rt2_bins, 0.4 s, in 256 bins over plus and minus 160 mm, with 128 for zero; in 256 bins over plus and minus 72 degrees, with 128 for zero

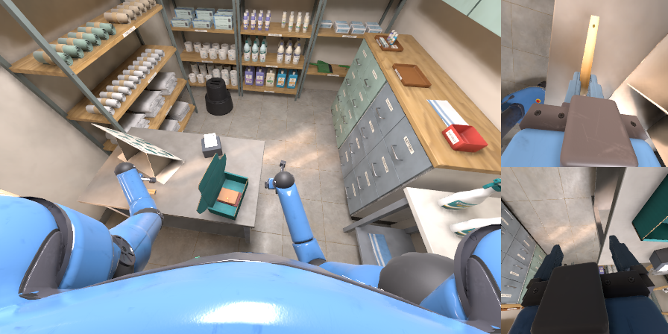R 489 -106 130, 37 0 -93, -6 100 -3, 90. L 447 625 65, 0 26 -97, 100 -1 0, 18. Base. Camera 99 3 899, 54 3 -84, 6 -100 0

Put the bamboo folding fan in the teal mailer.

0 128 128 128 128 128 128 11 127 119 134 129 129 124 254 128 128 128
